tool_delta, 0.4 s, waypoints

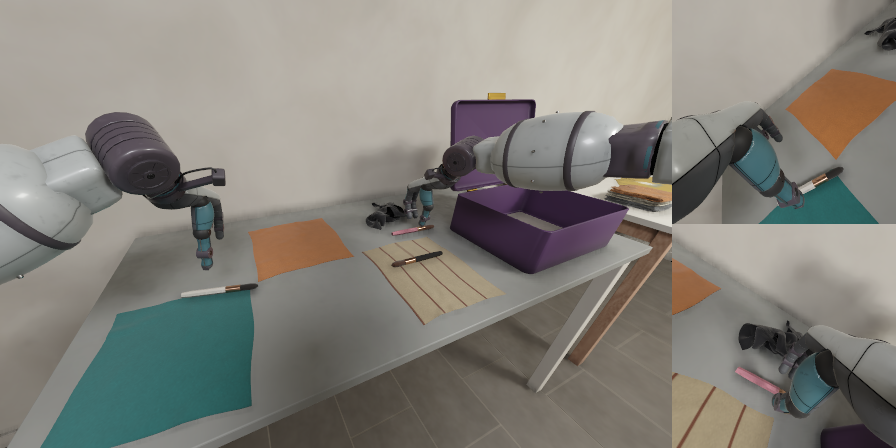R 268 354 722, 0 100 0, -31 0 95, 36, tips 21 30 153, 30 86 154, 6 86 154. L -272 291 455, 0 100 1, 19 1 -98, 63, tips 22 1 155, 21 -111 155, 9 -54 93. Base. Head -16 28. Camera 1213, 0 47 88, 100 0 0

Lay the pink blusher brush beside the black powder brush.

R502500509500500500499t500500500i500500500m500500500 L500510521500500500482t500488499i503517482m500500500 B500500500
